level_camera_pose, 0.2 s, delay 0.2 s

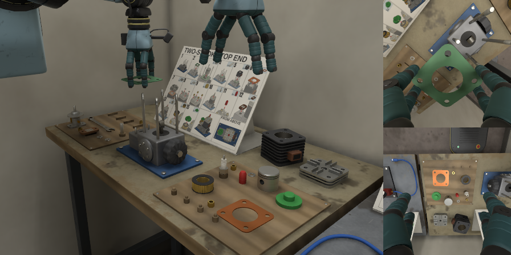R 80 98 623, 0 100 0, -65 0 76, 112, tips 19 -66 131, 19 66 131, -19 66 131, -19 -66 131. L -140 199 950, 0 100 1, -7 1 -100, 88, tips 19 52 131, 19 -52 131, -19 -52 131, -19 53 132. Base. Camera 412, 0 34 94, 100 0 0
R520525406500600500435500576112t500500500i500500500m500500500r500500500 L465550487500600501493501400088t500500500i500500500m500500500r500500500 B500500500

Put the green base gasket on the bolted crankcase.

L473551471500600500493500400073t500495501i500510501m500510501r500491501
